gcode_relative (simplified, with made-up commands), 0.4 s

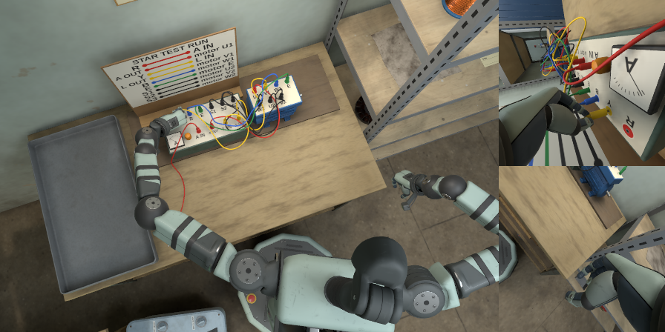R 383 -256 972, -28 -17 -94, 81 49 -33, 17, tips 13 18 104, 13 60 105, 5 36 63, -8 34 56. L 577 529 957, 67 24 -70, -34 94 0, 0, tips 12 -33 104, 14 -47 105, 6 -38 55, -8 -35 49. Base. Camera 96 211 2268, 24 3 -97, 11 -99 0

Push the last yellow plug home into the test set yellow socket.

T1 G91 G1 X-0.4 Y-0.8 Z0.0 A0.0 B0.0 C0.0 S17.5
T2 G91 G1 X-0.4 Y1.6 Z-10.2
T2 M100 (thumb) 0.6 -3.9 -0.9
T2 M100 (index) 0.9 3.3 -0.8
T2 M100 (ring) 0.0 -0.5 -1.4
